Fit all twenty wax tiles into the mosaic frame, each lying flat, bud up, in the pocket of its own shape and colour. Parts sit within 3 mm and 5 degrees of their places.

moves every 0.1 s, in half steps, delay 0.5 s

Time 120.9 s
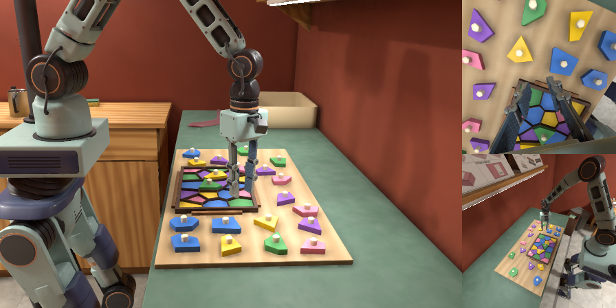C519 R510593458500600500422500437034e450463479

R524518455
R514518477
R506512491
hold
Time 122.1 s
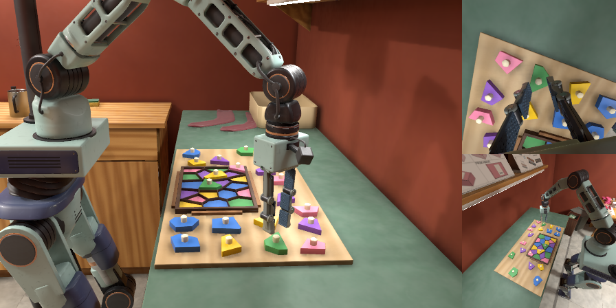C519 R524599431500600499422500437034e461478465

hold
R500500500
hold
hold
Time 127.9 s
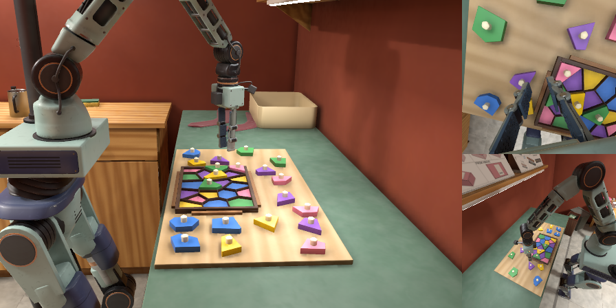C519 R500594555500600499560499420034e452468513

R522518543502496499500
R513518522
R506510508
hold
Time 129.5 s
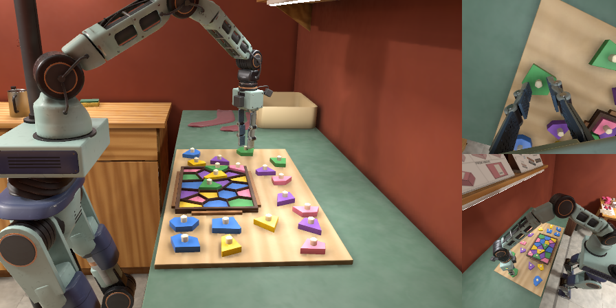C519 R515604584500600500565500424034e464489530

hold
R500484500
R499464496500502500500
R498442475500514500500
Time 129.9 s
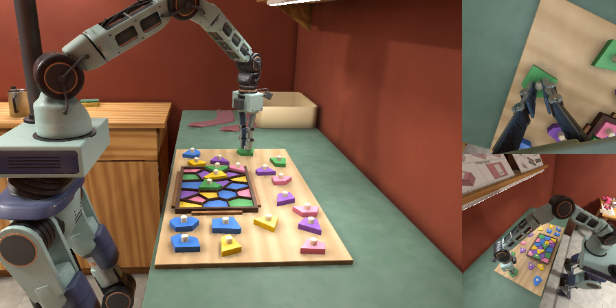C519 R515605584500600500565500424014e464489530

R497432450500526500500
R496444422500534500500
R494466407499536502500
R494486399499536502500
R495496395498538501500e483462448
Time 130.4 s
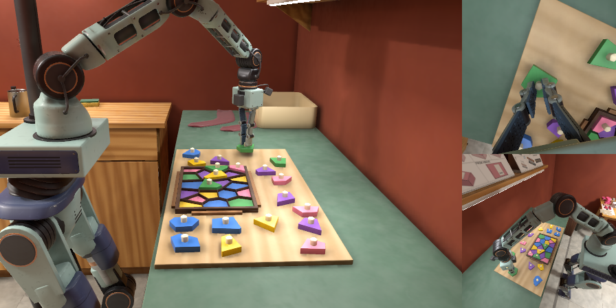C519 R514596581500600500560500420014e462485527

R493500395498538501500
R495500395500536500500
R494500397500536500500
R493500395498538501500
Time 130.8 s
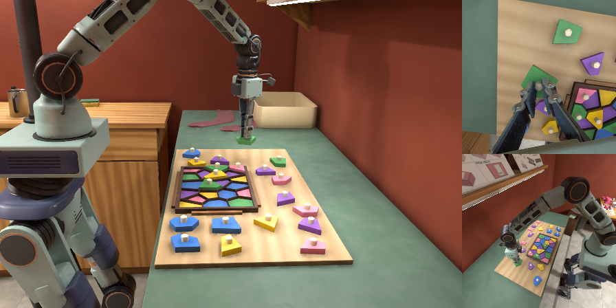C519 R513590560500600500536500407013e456472517

R494498397498536501500
R494498397500536500500
R495500395500538500500
R493500395498538501500
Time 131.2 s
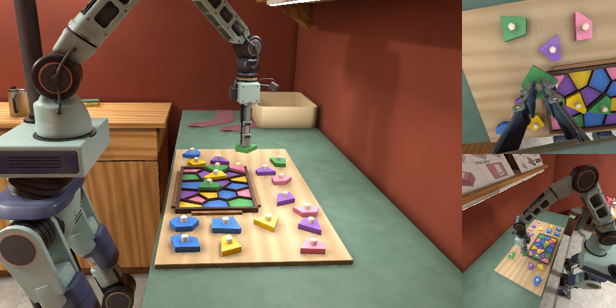C519 R511590540500600500511500401013e452465506

R495500395498536501500
R495500395498536499500
R494504397500538500500
R494510397500538500500
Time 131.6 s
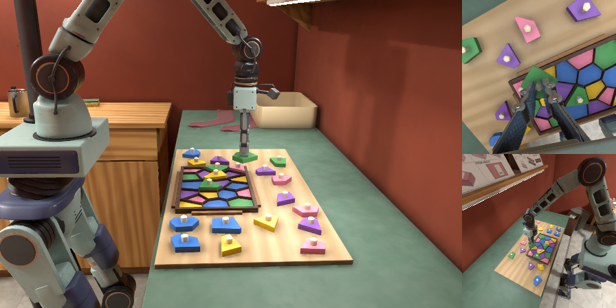C519 R510590517500600500483500401013e448461498

R494522414498532499500
R495532434498526499500
R498532462498518499500
R500526484500510500500
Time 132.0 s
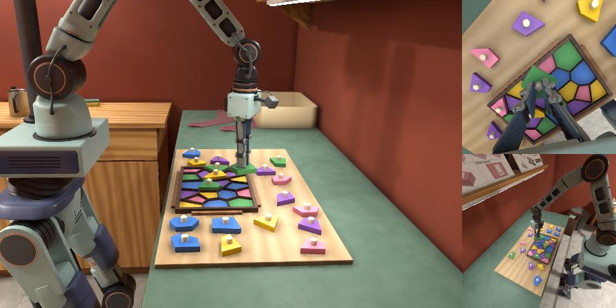C519 R508590494500600500456500410013e446459491

R499516496
R500504500
hold
hold
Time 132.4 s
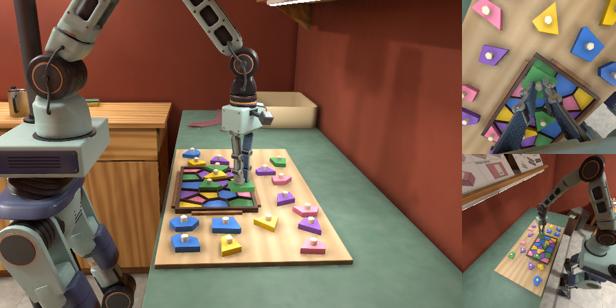C519 R507596480500600500439500421013e448461486

R499514502500502500500
R499528502500504500500
R501530502
R502520501
R500514500
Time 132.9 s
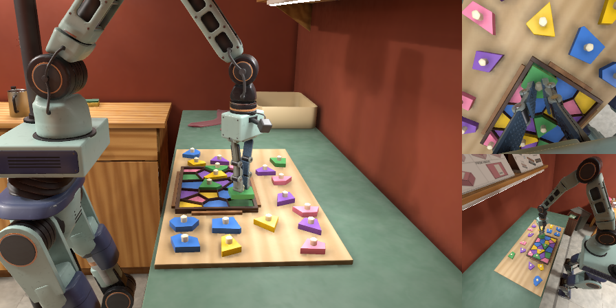C519 R507598479500600500437500422013e450462486

R500510500500500500510
hold
hold
hold
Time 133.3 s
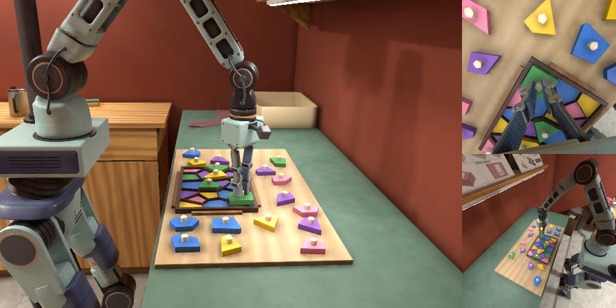C519 R507603479500600500436500423013e453465486

hold
hold
R498484499
R502466494
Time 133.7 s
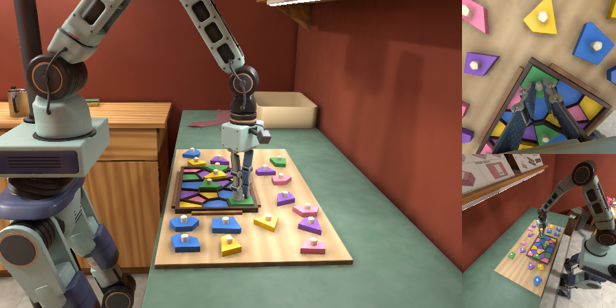C519 R507604479500600500436500423023e454465486

R517454474
R535454447500502500510
R547470425500504500500
R551488418500504500500
R549506424
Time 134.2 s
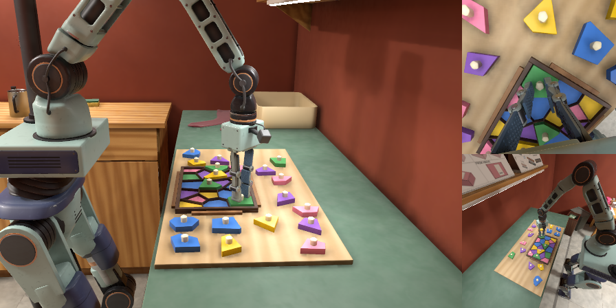C519 R507601479500600500436500423024e452463486

R539516438500502500500
R525520459
R514518479499502498500
R506512491
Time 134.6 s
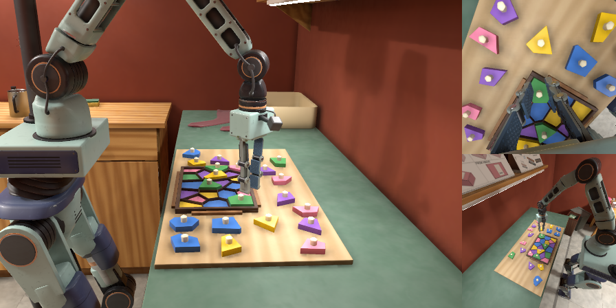C519 R515594467500600500435500424033e453465480

R501504498
R500500500500500500500
hold
hold
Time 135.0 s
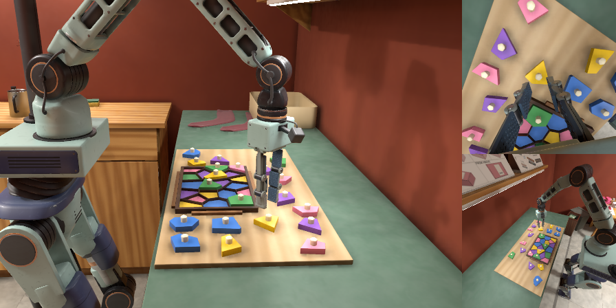C519 R522597455499600500434500425034e459471475

R499518502
R499532502
R499532502
R499522502500500500475
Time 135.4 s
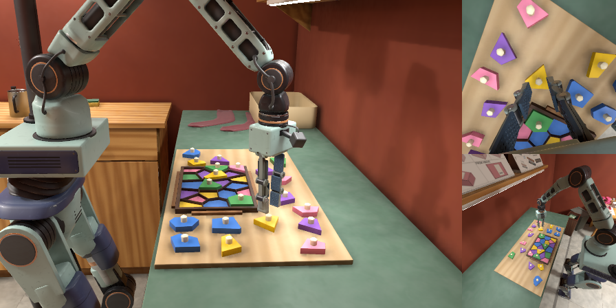C519 R523598455500600500433500425034e459471475

R500514500
R500506500
hold
hold
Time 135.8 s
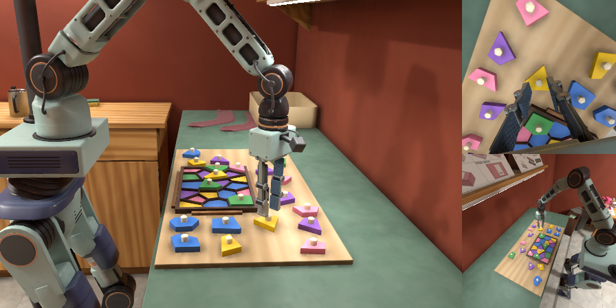C519 R523603455500600500433500425034e461474474

hold
hold
hold
R500482500
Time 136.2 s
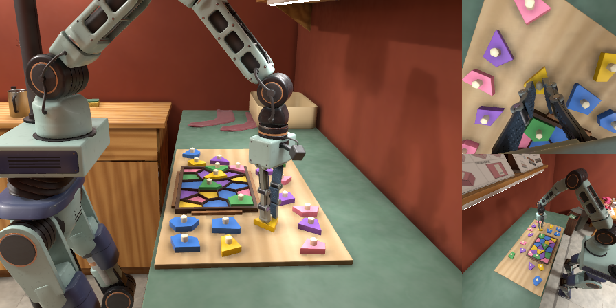C519 R523605455500600500433500425014e462475474

R499462504500494500500
R494444523500466500500
R490436545500434500500
R484446568500416500500
R478466583499410502500
R478484591499408502500
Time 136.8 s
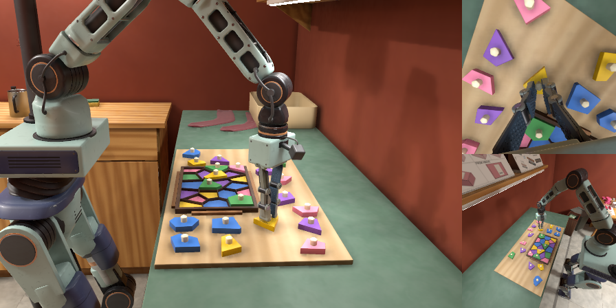C519 R523602455500600500434500425013e460473475

R477496595500408500500
R476500597500408500500e488490507
R477500595500408500500
R478500591502410501500
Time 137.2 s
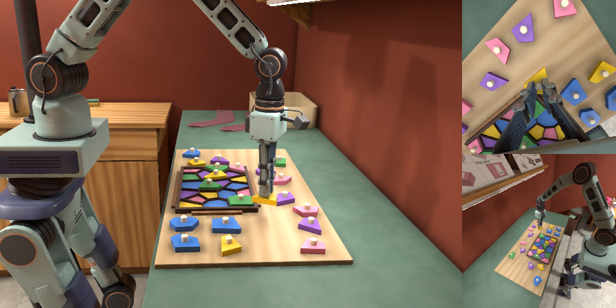C519 R520591466501600500478500402013e452465477

R477502595502408501500
R477506595500408500500
R475512593500410500500
R482524576501422502500
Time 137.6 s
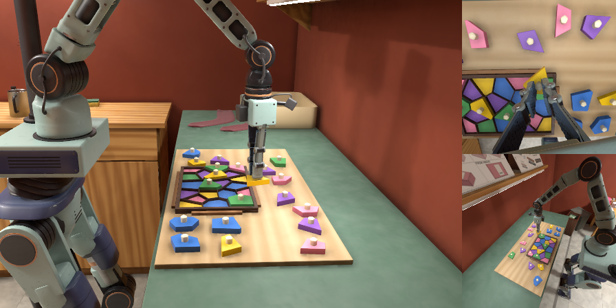C519 R515590487501600499546499411013e449462480

R485532558502434501500
R493532535502456501500
R496524515500476500500
R499514502500490500500
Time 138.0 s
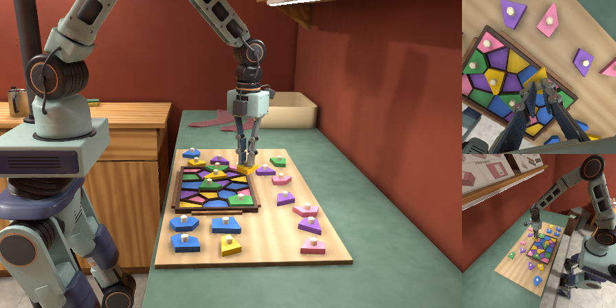C519 R509591510501600499595499470013e450462484

hold
hold
R500500500
R500502500
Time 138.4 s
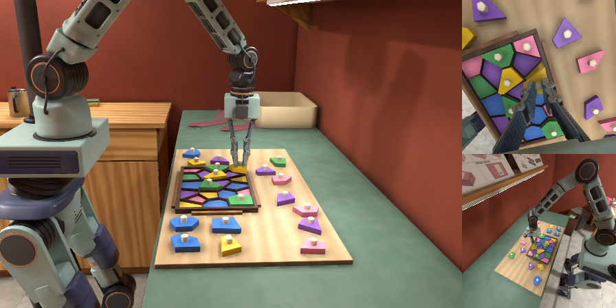C519 R507597519500600500600500505013e455466485

R500512500
R498520499501500498500
R500524500
R500520500
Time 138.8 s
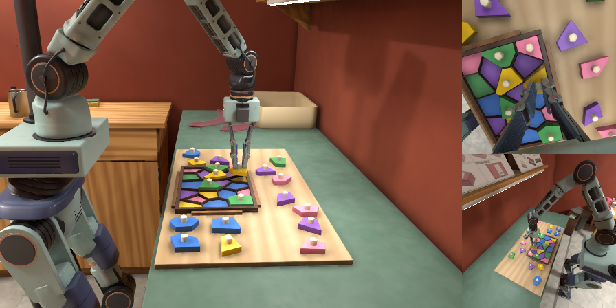C519 R507598519500600500600500506013e455466485

R500514500
R501510498500500500510
R501504498500500500509
hold
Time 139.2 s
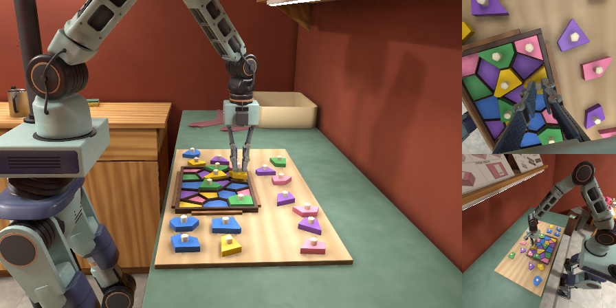C519 R507602518501600500600499506013e457468485

R500500500
hold
hold
R500484500
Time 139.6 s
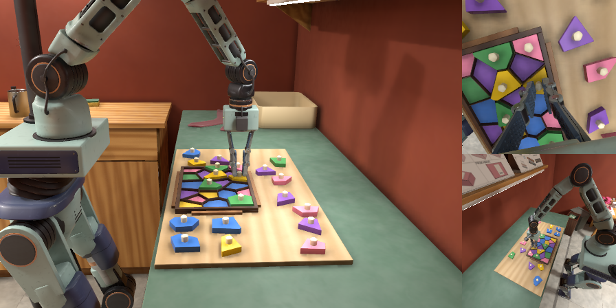C519 R507604518501600500600499506023e458469485

R503466503500498500500
R522456520500494500500
R545456543500488500511
R559472557499484502500
R566490563499484502500
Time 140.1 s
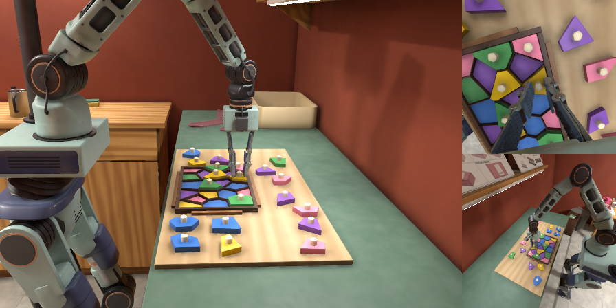C519 R507603518501600500600499506023e457468485

R561508558500486500500
R550516546501486498500
R534520530501490498500
R517518515501494498500
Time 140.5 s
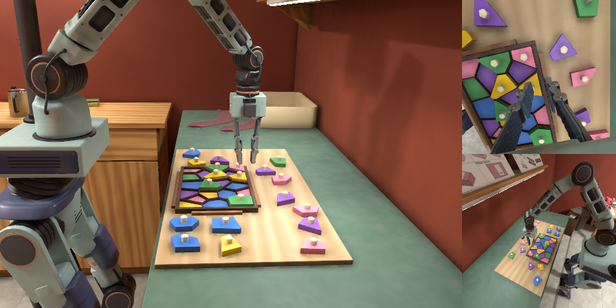C519 R516594526500600500599500514033e459470487

R507512506
hold
hold
hold
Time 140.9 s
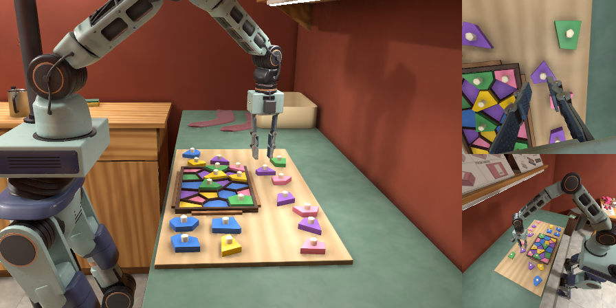C519 R527597536499600499597501524034e468479493

hold
R500516500
R501532498
R500534500
R500524500500500500475
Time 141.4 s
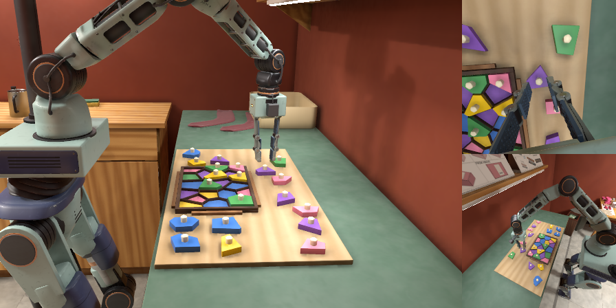C519 R527599537500600500597500525034e468480493

R500512500
R500506500
hold
hold
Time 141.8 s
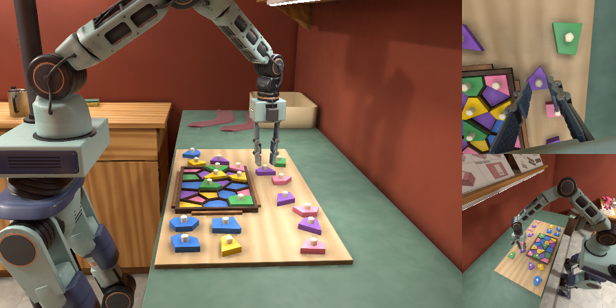C519 R527604537500600500597500525034e470483494

hold
hold
R500484500
R498466499500506500500
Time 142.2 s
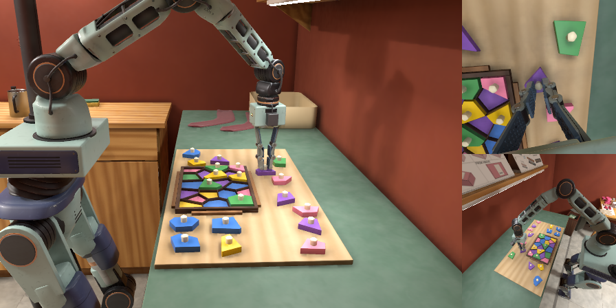C519 R527605537500600500597500525014e471484494

R491456494500532500500
R484454490500562500500
R477458484500580500500
R470466480499584502500
R467474475499586502500
